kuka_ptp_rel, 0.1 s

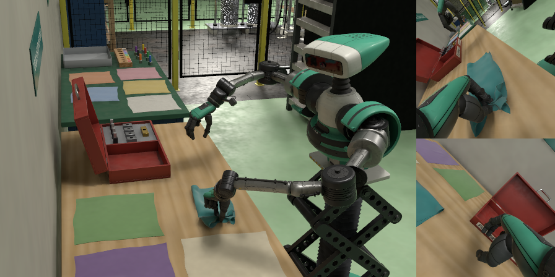R joints 87 84 -77 125 -116 58 -141, 494 -282 148, 9 0 -100, 98 16 9, 40, tips 15 19 124, 24 74 126, 6 74 125, -10 40 66, -22 39 59. L joints 83 45 -88 85 114 -58 -61, 522 109 16, 0 -3 -100, -1 100 -3, 0, tips 15 -33 124, 24 -47 125, 6 -48 125, -10 -42 56, -22 -42 51. Torso joints 227. Base. Camera 978 1469 951, -26 -87 -41, -96 28 2

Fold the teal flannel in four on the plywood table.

R: GRIP(40.3)
L: PTP_REL {A1 0.24, A2 0.03, A3 0.07, A4 0.18, A5 -0.01, A6 -0.16, A7 0.29}
